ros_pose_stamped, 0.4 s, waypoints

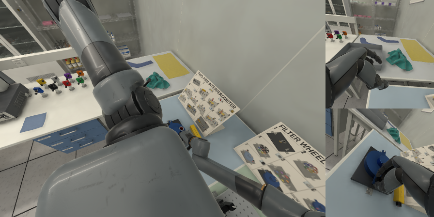R 306 252 58, -1 0 -100, 13 99 -1, 12, tips 16 32 123, 25 61 124, 6 60 124, -13 40 63. L 218 647 224, 61 22 -76, 34 -94 -1, 37, tips 17 -9 124, 27 -83 125, 6 -44 75, -13 -40 66. Base. Head 66 53. Camera 81 69 759, 25 55 -79, 91 -41 0
right_pose: {position: {x: 0.3063, y: 0.2523, z: 0.0584}, orientation: {x: -0.064, y: -0.998, z: 0.002, w: 0.005}}
right_gripper: {position: 0.0124}
right_thumb: {thumb_x: 0.0159, thumb_y: 0.0319, thumb_z: 0.1229}
right_index: {index_x: 0.0248, index_y: 0.0614, index_z: 0.1239}
right_middle: {middle_x: 0.0056, middle_y: 0.0602, middle_z: 0.1235}
right_ring: {ring_x: -0.0132, ring_y: 0.0404, ring_z: 0.0632}
left_pose: {position: {x: 0.2175, y: 0.6465, z: 0.2243}, orientation: {x: -0.926, y: -0.159, z: -0.338, w: 0.062}}
left_gripper: {position: 0.0374}
left_thumb: {thumb_x: 0.0171, thumb_y: -0.0094, thumb_z: 0.1235}
left_index: {index_x: 0.0268, index_y: -0.0827, index_z: 0.1248}
left_middle: {middle_x: 0.0056, middle_y: -0.0440, middle_z: 0.0749}
left_ring: {ring_x: -0.0131, ring_y: -0.0402, ring_z: 0.0663}
base: {forward: 0.0000, left: 0.0000, turn_left: 0.000}
head: {pan: 1.150, tilt: 0.918}

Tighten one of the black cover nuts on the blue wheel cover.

right_pose: {position: {x: 0.3074, y: 0.2542, z: 0.0585}, orientation: {x: -0.465, y: -0.885, z: 0.001, w: 0.004}}
right_gripper: {position: 0.0003}
right_thumb: {thumb_x: 0.0196, thumb_y: 0.0525, thumb_z: 0.1160}
right_index: {index_x: 0.0238, index_y: 0.0504, index_z: 0.1209}
right_middle: {middle_x: 0.0056, middle_y: 0.0522, middle_z: 0.1205}
right_ring: {ring_x: -0.0132, ring_y: 0.0404, ring_z: 0.0590}
left_pose: {position: {x: 0.2171, y: 0.6463, z: 0.2247}, orientation: {x: -0.925, y: -0.159, z: -0.338, w: 0.063}}
left_gripper: {position: 0.0376}
left_thumb: {thumb_x: 0.0170, thumb_y: -0.0096, thumb_z: 0.1235}
left_index: {index_x: 0.0272, index_y: -0.0833, index_z: 0.1248}
left_middle: {middle_x: 0.0056, middle_y: -0.0440, middle_z: 0.0750}
left_ring: {ring_x: -0.0134, ring_y: -0.0408, ring_z: 0.0658}
